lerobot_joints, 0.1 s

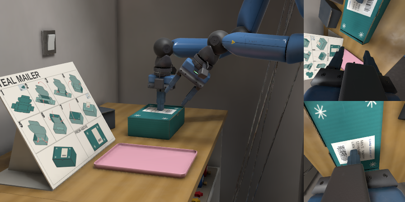R joints -33 13 78 -1 -89 -55, 452 22 81, 4 0 -100, 100 -3 4, 0. L joints -17 -33 126 -12 -58 -62, 359 169 158, 61 0 -80, -79 -12 -60, 59. Torso joints 834. Camera 84 1412 401, 27 -94 -20, -96 -28 0
{"right_j1.pos": -33.2, "right_j2.pos": 12.9, "right_j3.pos": 78.3, "right_j4.pos": -1.4, "right_j5.pos": -89.4, "right_j6.pos": -55.2, "right_grip.pos": 0, "left_j1.pos": -17.5, "left_j2.pos": -32.8, "left_j3.pos": 126.2, "left_j4.pos": -12.2, "left_j5.pos": -58.1, "left_j6.pos": -62.4, "left_grip.pos": 63, "t1.pos": 834.4}

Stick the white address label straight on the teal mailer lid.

{"right_j1.pos": -33.1, "right_j2.pos": 13.2, "right_j3.pos": 77.4, "right_j4.pos": -1.4, "right_j5.pos": -88.9, "right_j6.pos": -55.3, "right_grip.pos": 0, "left_j1.pos": -0.7, "left_j2.pos": -28.6, "left_j3.pos": 128.6, "left_j4.pos": -0.2, "left_j5.pos": -69.1, "left_j6.pos": -76.3, "left_grip.pos": 64, "t1.pos": 834.0}
